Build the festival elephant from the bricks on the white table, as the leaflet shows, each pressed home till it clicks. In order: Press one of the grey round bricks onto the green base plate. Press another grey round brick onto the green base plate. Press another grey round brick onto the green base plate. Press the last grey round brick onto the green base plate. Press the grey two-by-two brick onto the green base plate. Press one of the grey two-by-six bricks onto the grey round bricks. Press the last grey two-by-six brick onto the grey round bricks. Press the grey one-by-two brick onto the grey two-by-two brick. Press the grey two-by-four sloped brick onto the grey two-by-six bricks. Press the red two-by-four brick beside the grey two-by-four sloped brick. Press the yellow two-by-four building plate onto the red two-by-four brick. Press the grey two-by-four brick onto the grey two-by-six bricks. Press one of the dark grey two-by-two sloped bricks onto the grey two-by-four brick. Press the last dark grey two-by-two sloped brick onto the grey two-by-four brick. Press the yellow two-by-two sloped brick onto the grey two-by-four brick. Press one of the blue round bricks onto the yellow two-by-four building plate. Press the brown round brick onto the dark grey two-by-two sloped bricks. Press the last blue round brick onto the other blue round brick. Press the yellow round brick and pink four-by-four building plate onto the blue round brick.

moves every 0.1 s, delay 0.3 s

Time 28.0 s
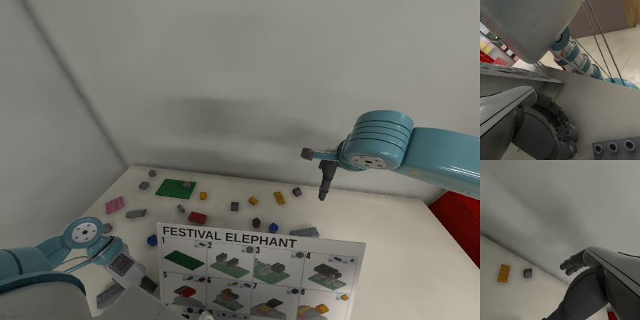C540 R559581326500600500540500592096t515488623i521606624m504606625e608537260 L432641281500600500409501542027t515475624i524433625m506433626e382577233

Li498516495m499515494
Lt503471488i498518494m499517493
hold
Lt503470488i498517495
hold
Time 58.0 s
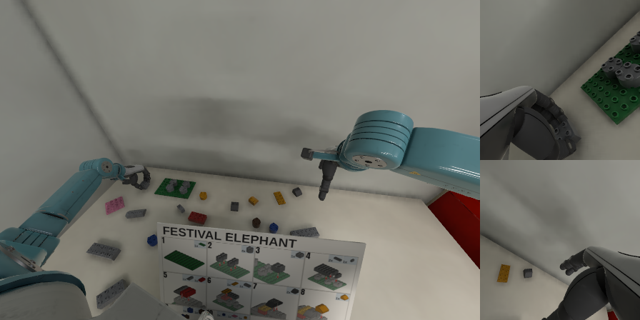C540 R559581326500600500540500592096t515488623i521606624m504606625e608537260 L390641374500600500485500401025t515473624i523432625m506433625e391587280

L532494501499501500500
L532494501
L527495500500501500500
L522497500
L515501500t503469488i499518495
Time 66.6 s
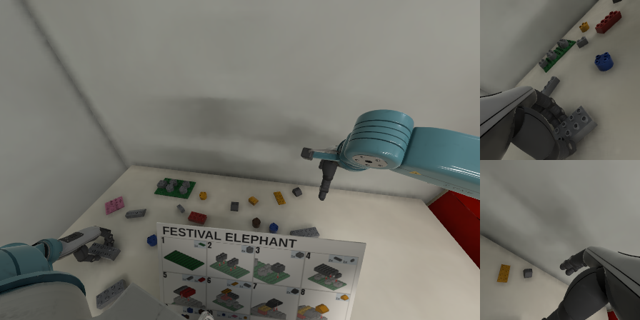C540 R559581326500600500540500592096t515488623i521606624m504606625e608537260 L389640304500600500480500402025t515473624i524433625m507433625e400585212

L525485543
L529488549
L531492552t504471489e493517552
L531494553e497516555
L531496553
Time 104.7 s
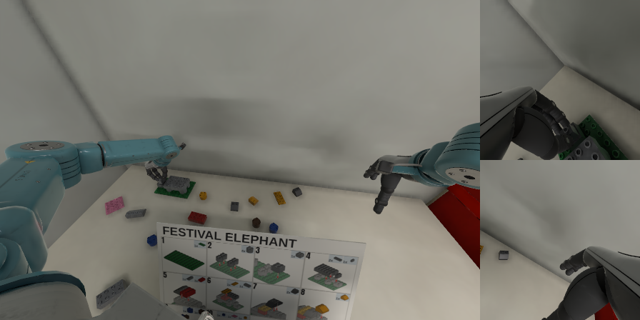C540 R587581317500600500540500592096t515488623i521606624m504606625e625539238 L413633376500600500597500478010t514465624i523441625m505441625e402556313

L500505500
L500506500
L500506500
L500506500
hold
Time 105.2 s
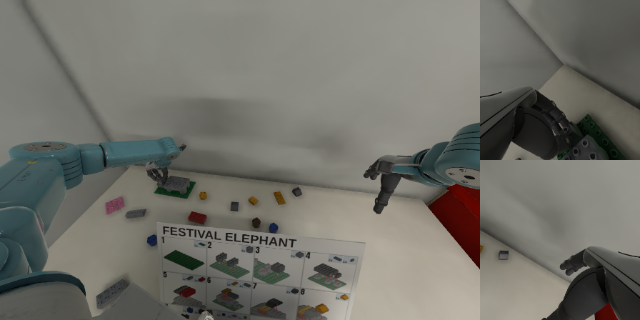C540 R587581317500600500540500592096t515488623i521606624m504606625e625539238 L412634376500600500597500478010t514466624i522441625m505441625e402557313

hold
L500503500t501487496i500507498m500506498
L500502500t501500500i500501500m500501500
L500501500t500501500i500499500m500499500
L501500500t500501500i499498500m500498500
Lt500501500i499498500m500498500
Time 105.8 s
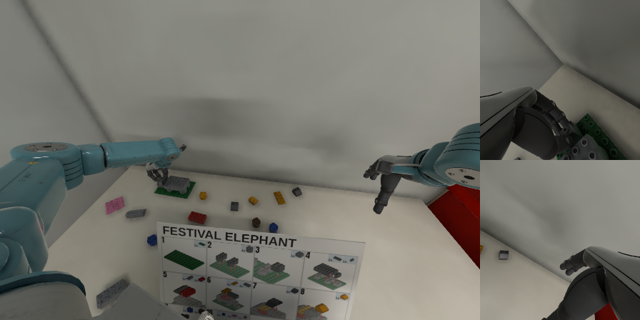C540 R587581317500600500540500592096t515488623i521606624m504606625e625539238 L412634376500600500597500478011t514467624i523441625m505441625e402557313

Lt500502500i500498500m500498500
hold
Lt500502500
hold
L500497500t500502500
L500493500
L499489500
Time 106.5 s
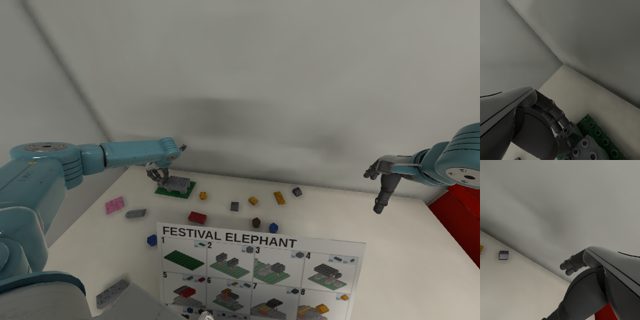C540 R587581317500600500540500592096t515488623i521606624m504606625e625539238 L413634376500600500597500478017t514469624i523437625m505438625e402557313

L499485500i500499500
L498487500i501499500m501499500
L495493501t501500500i501499500
L491498501m501499500
L490500501
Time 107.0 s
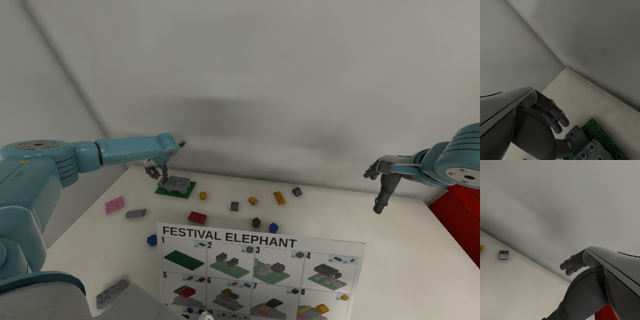C540 R587581317500600500540500592096t515488623i521606624m504606625e625539238 L412628376500600500597500477019t514471624i523437625m505437625e400555312

L492502501m500499500
L495504501
L498505500
L500506500
L500506500
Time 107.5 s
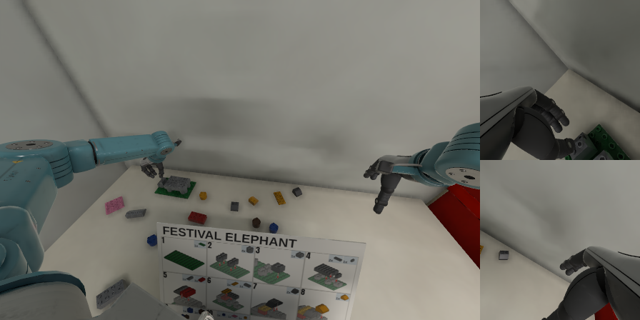C540 R587581317500600500540500592096t515488623i521606624m504606625e625539238 L408629377500600500597500478020t515471624i524436625m506436625e399555311

L500507500
L500508500t500500501
L499511500
L499513499
Lt502501501
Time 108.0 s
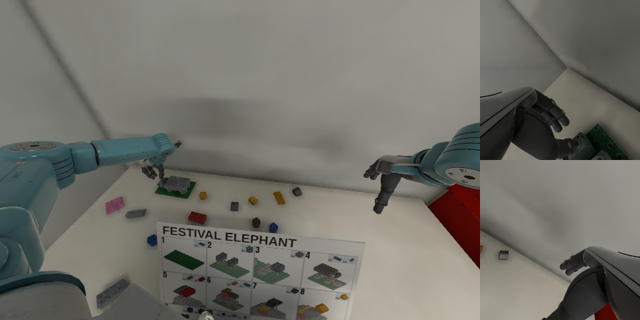C540 R587581317500600500540500592096t515488623i521606624m504606625e624539238 L408630377501600501597500478019t514470624i524436625m506436625e399555312

Lt503501501
Lt503502501
Lt504502501
L498510499500500502500
L498507499t504503501e502499502
L498504499t504503501
L499500499t504502501
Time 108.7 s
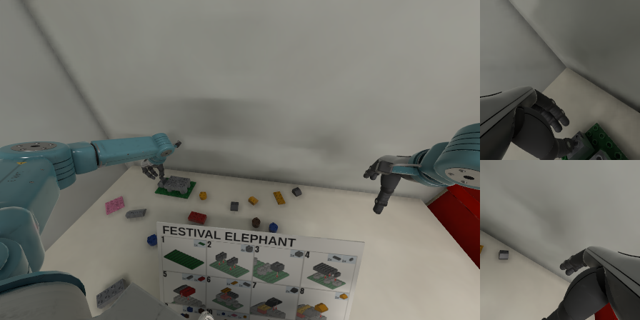C540 R587581317500600500540500592096t515488623i521606624m504606625e624539238 L408630377501600501597499478019t514470624i524436625m506436625e399556312

L500495499
L500488500
L499487496500499500500t499505500i500494500m500494500
L497494487500496500500t498510499i500488500m500489500
L493502477500493500500t498514499i500484500m500485500
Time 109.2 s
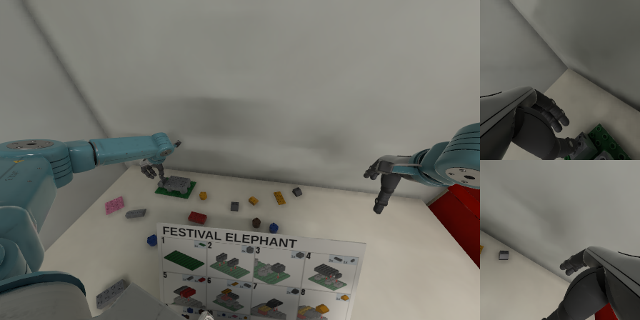C540 R587581317500600500540500592096t515488623i521606624m504606625e625539238 L408628376500600501597500478021t518472625i524436625m506436625e399554311

L490508467500491500500t498517500i500483500m500483501
L489510460500488500500t499518500i500483500m500483500
L489511456499486500500t500512500m500488500
L488509456499486500500
L488505460499488500500
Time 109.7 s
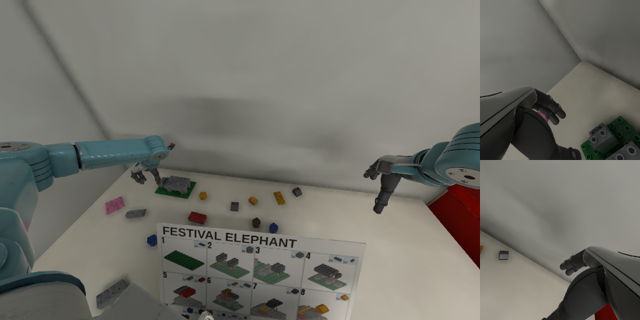C540 R587581317500600500540500592096t515488623i521606624m504606625e625539238 L404629363500600501600500491064t515492625i524414626m506414626e391552305

L490503466500491500500
L492503473500493500500
L494504480499495500500
L496505487499497500500
L498504494
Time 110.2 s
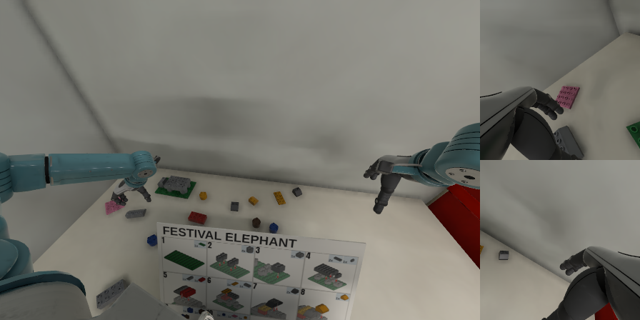C540 R587581317500600500540500592096t515488623i521606624m504606625e625539238 L399632343500600501599500511076t515499624i524408626m506408625e384549296

L499502498
hold
hold
L499506500
L499512500
L500515500499499499500
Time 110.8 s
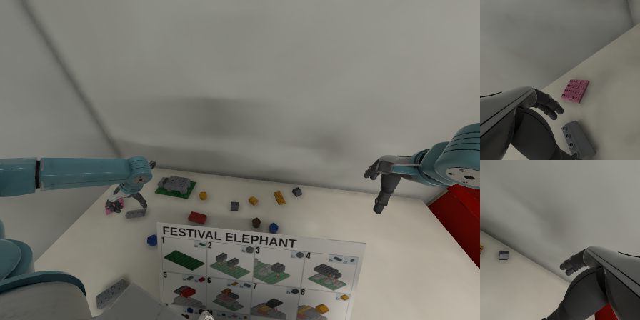C540 R587581317500600500540500592096t515488623i521606624m504606625e625539238 L398633339500600501599500514076t515499624i524408626m506408625e383549295

L501516501
L500514500500500500500
L500510500
L500505500
hold
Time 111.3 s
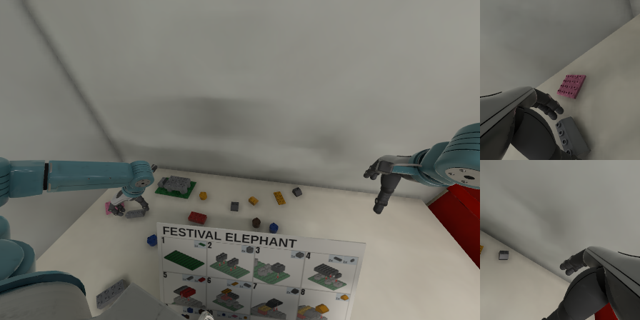C540 R587581317500600500540500592096t515488623i521606624m504606625e625539238 L397640339500600500599500515076t515499624i524408626m506408625e385552297

hold
Lt500497500i500502500m500503500
Lt500492500i500507500m500508500
Lt500488500i500511500m500512500
Lt500489500i500511500m500512500
Lt500495500i500501500m500502500
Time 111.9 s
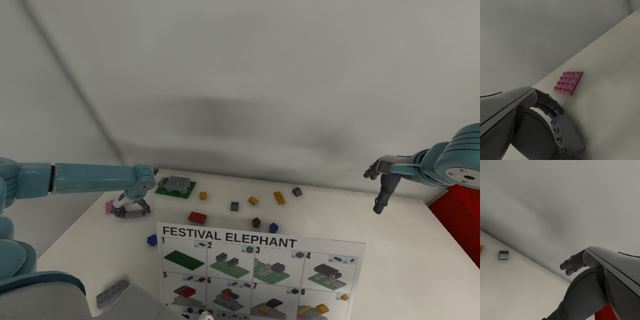C540 R587581317500600500540500592096t515488623i521606624m504606625e625539238 L397642339500600500599500515073t515497624i524409626m506409625e385553297

Lt501481498i499506499m500507498
Lt502467494i499512499m500513497
Lt502465493i499515499m500516496
Lt502463491i499519497m499520495
Li499520497
